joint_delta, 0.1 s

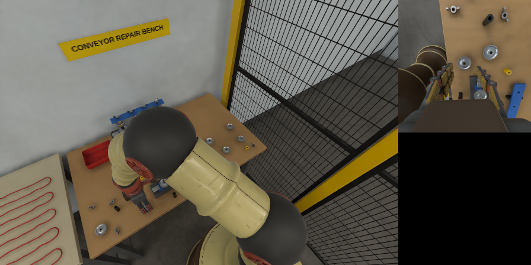R joints -43 14 36 103 0 26 -62, 378 330 80, 0 0 -100, 96 26 0, 62. Torso joints 272. Base. Camera 48 173 937, 59 -19 -78, -30 -95 0

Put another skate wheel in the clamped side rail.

R498510505495500491502500 B500500500
